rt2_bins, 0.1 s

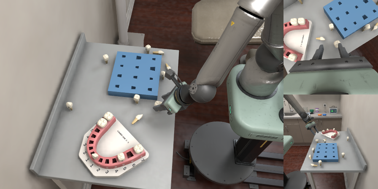R 422 174 113, 52 -26 -81, -46 -89 -1, 49. Base. Camera 428 694 904, 7 -57 -82, -99 -13 0

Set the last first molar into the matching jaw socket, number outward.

0 125 121 123 127 128 134 140 128 128 128
